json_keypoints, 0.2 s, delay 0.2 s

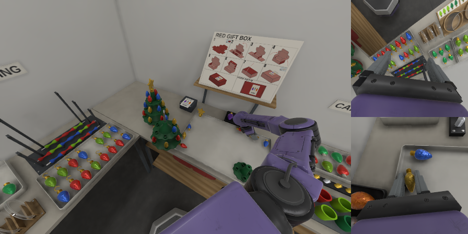R 279 -752 26, -46 -53 -71, -75 66 0, 29. L 475 401 424, 0 0 -100, 21 98 0, 94. Base. Head -28 46. Camera 121 -38 710, 61 -33 -72, -47 -88 0
{"right": {"points": [335.0, -688.1, 110.9, 297.9, -768.4, 26.1, 260.7, -735.8, 26.0]}, "left": {"points": [475.5, 401.1, 544.3, 487.0, 456.4, 424.1, 463.3, 344.9, 424.6]}, "base": [0.0, 0.0, 0.000], "head": [-0.487, 0.803]}

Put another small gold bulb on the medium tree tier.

{"right": {"points": [333.0, -683.7, 117.8, 294.0, -762.3, 32.9, 260.6, -733.0, 32.8]}, "left": {"points": [475.4, 401.2, 544.3, 486.9, 456.4, 424.0, 463.3, 344.9, 424.6]}, "head": [-0.487, 0.800]}
